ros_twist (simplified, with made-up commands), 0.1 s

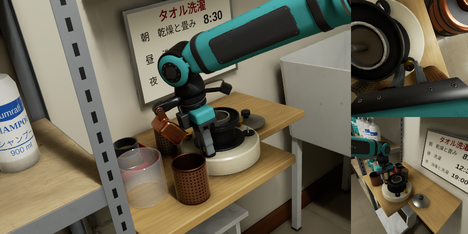R 671 142 74, -5 -13 -99, -96 28 1, 24. Camera 59 667 518, 74 -54 -40, -64 -75 -16

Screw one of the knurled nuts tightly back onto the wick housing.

twist: {linear: {x: -0.006, y: 0.003, z: -0.001}, angular: {x: -0.02, y: 0.01, z: 1.41}}
gripper: {position: 0.039}
